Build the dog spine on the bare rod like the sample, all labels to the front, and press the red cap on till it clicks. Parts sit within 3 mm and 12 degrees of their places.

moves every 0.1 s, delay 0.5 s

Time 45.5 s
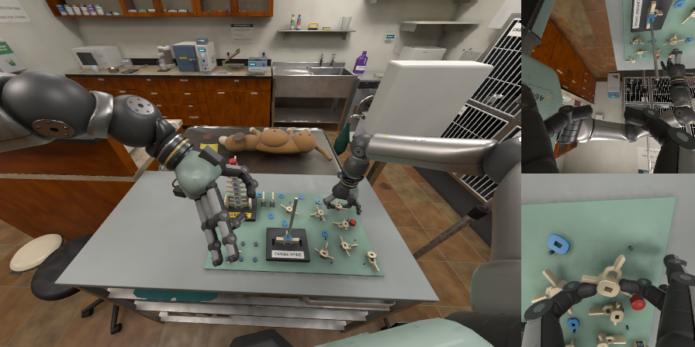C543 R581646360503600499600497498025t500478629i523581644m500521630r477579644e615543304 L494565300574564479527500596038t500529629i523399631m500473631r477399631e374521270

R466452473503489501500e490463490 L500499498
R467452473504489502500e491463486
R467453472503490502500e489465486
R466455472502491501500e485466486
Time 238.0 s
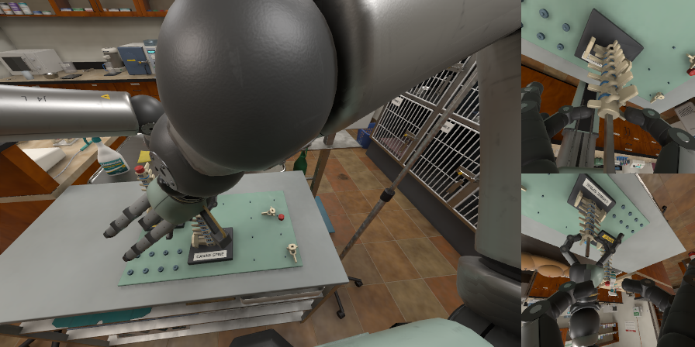C543 R459564301452579539436500423033t500474629i523603629m500525631r477602629e559488300 L455606324524593471583496556041t500530630i523408637m500472631r477409638e395513285

hold
Li500499499
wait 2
R503498514501493500500 L498486504500499500500
R505496531501485501500 L493473511501496500500
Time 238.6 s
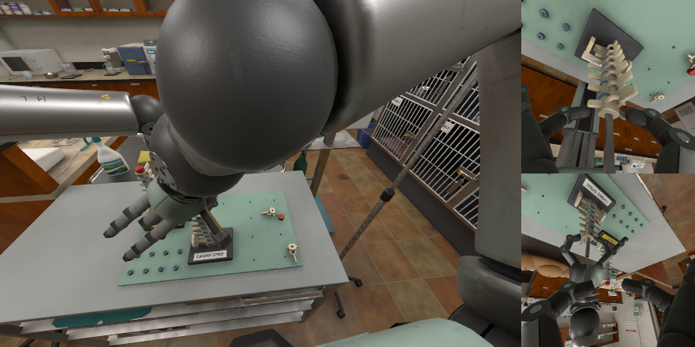C543 R459564301452579539436500423033t500474629i523603629m500525631r477602629e559488300 L455606324524593471583496556042t500531629i523398629m500471631r477397629e395513285

R508495547500479502500 L487469523503485503500
R509494557500475503500e552544522 L480471535504473506500t500498500m500502500e499489491
R509493561500473504500e543540515 L475478541505463509500i500501501m500503499
R508492561501472504500e527532511 L473486541505458510500t500496499i500503503m500506498r500502502
R507492559501472503500 L476497536503457510500t500499500i500500501m500501500r500500499
R506492560501472503500 L477506533501456509500
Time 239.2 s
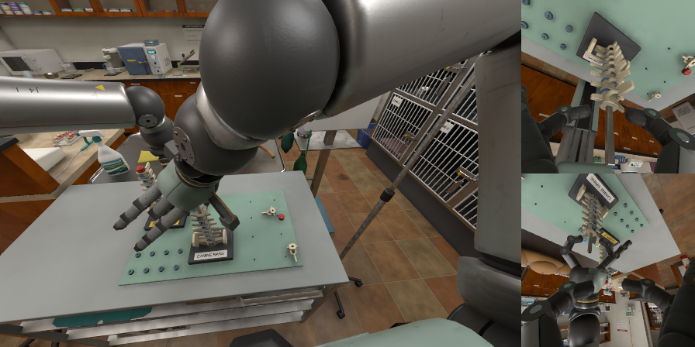C543 R460563308448578535445501417033t500474629i523603629m500525631r477602629e567494305 L454601326525593472581496558042t500531629i523397629m500471631r477398629e396510284

R506492558501474503500 L481514529500457508500i500499499
R506493554501477503500e463493507 L485519524499460507500
R505493544500481503500e458490505 L486525522497459506500i500498498r500498498
R504493533501485502500 L486529521497457504500
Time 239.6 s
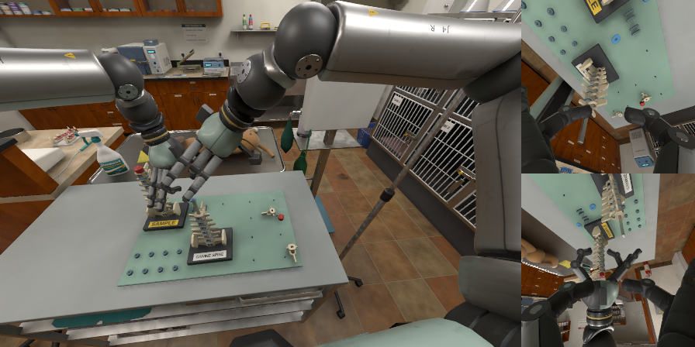C543 R463561334436576512480499402033t500474629i523603629m500525631r477602629e584510312 L443591343523597491543498590038t500529629i523398630m500473630r477398630e394507280

R503494519501491501500 L487535521497455504500r500498498
R501496506 L487539522496455503500i500497497
L489545522496455502500r500498498
R502500498 L491550521497456501500
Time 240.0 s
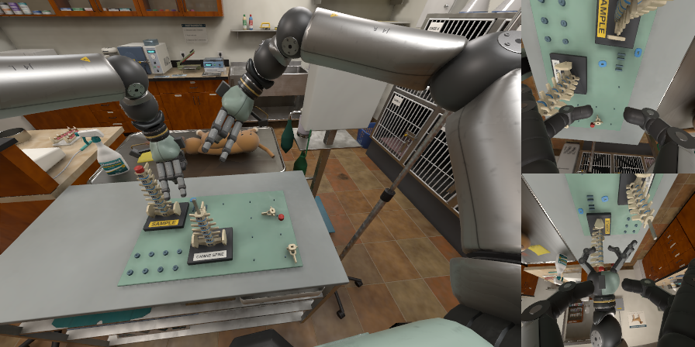C543 R467559359434573486520499402033t500474629i523603629m500525631r477602629e575512315 L435597357512599503480500598037t500528629i523400631m500473630r477401633e397513286

L491555520498458501500r500497498
L491557518498461500500
L493548512499472500500r500496496
L497535506500485500500r500495496
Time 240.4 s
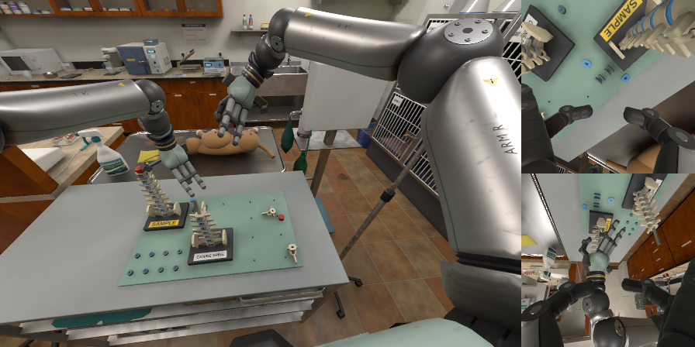C543 R468557369435572476534500406033t500474629i523603629m500525631r477602629e564510316 L429612368505600502423503564037t500528629i523400631m500473630r477403634e403525295

L500520501501493500500
L501507498
hold
hold
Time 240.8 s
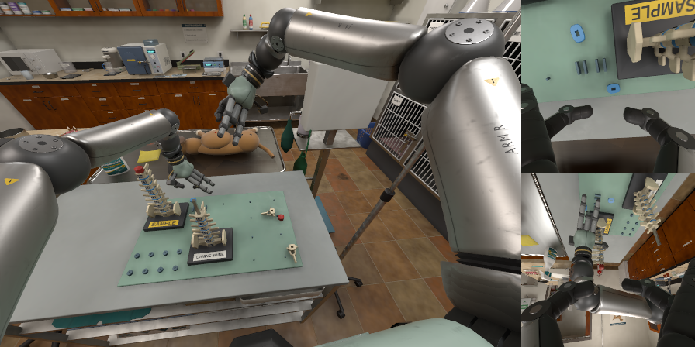C543 R468557368435572477534500406033t500474629i523603629m500525631r477602629e564510316 L424636377504600500400504505037t500528629i523400631m500473630r477402633e415545304

hold
hold
hold
L500498495
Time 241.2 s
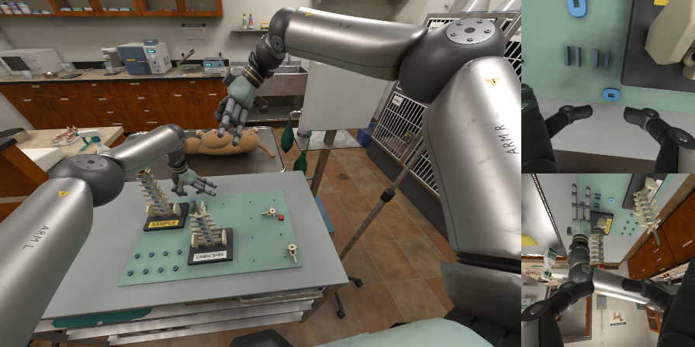C543 R468557368435572477534500406033t500474629i523603629m500525631r477602629e564510316 L423646379504600500401504490037t500528629i523400631m500473630r477398629e420554306

hold
hold
hold
R500500498 L499508494
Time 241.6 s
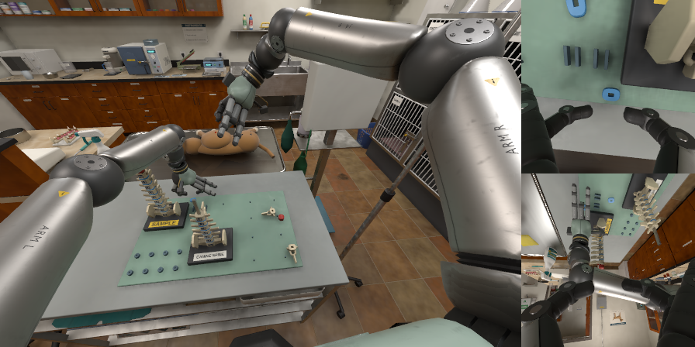C543 R468557368435572477534500406033t500474629i523603629m500525631r477602629e564510316 L423646379504600501401504490037t500528629i523400631m500473630r477397629e420554306

L499518492500499500500
L499521493
L500518495t500498500i500498498m500502500
L501510497t500495500m500505500
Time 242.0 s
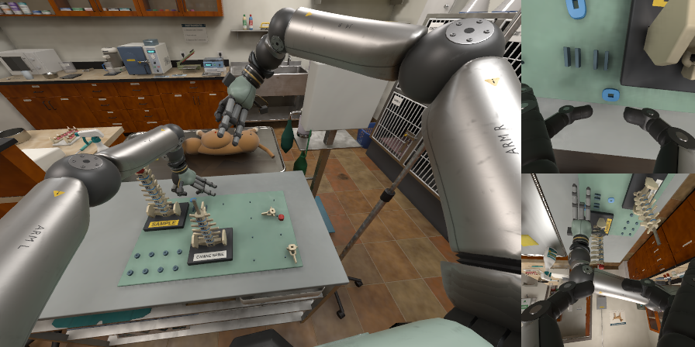C543 R468557368435572477534500406033t500474629i523603629m500525631r477602629e564510316 L423646379504600501401504491037t500528629i523400631m500473630r477397629e419554306

L501503497
Li500497497m500505500
Lm500505500
Lt500497500m500505500
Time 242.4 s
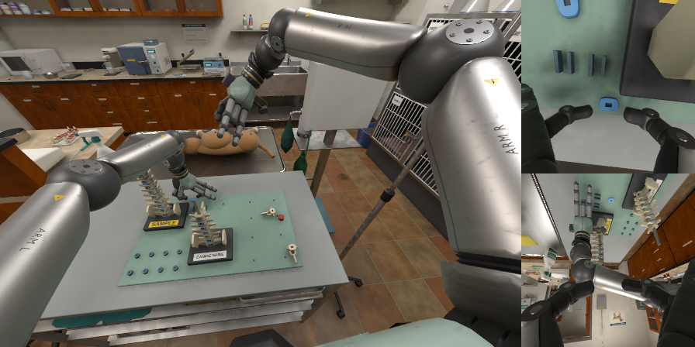C543 R468558368435572477534500406033t500474629i523603629m500525631r477602629e564510316 L423652377504600500401504490037t500528629i523400631m500473630r477397629e418557305

Lm500505500
Lt500497500m500505500
Lt500501500m500501500
Lt500499500i500498498m500503499r500502501
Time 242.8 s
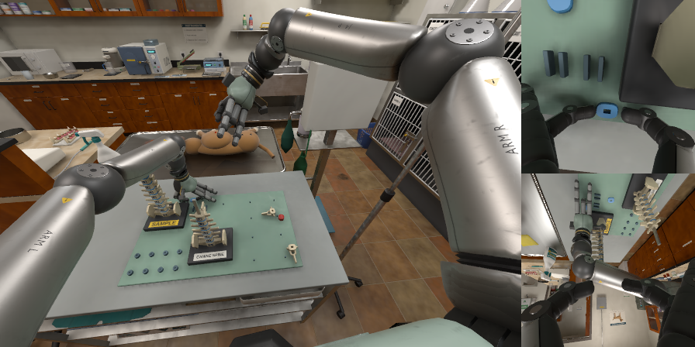C543 R468557368435572477534500406033t500474629i523603629m500525631r477602629e564510317 L422655378503600501401504490029t500525628i523401632m500478630r477397629e419559305

Lt500498499i500501501m500504497r500505504
R500499499 Lt500497499i500504503r500506505
Lt500496499i500505504m500505498r500506505
Lr500506505
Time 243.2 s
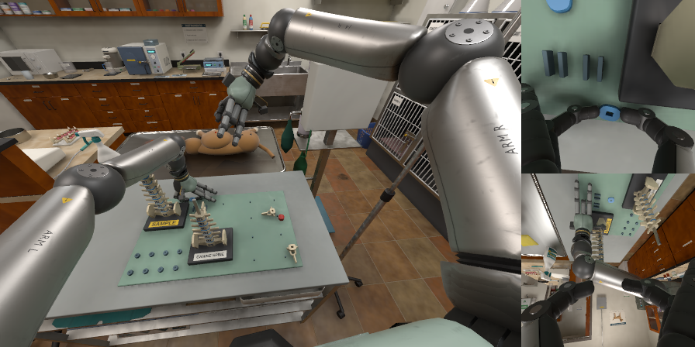C543 R468558368435572477534500406033t500474629i523603629m500525631r477602629e564510317 L422655378503600501401503489023t500524629i523401632m500483631r477397629e419559305

Li500505504r500506505
L501498496i500503502m500504499r500507504
R501502498 L501485496i500503502r500506504
R502504497 L503470494t500496499m500505499r500503502
L512457488500502500500t500496499m500505498r500505503e481468496
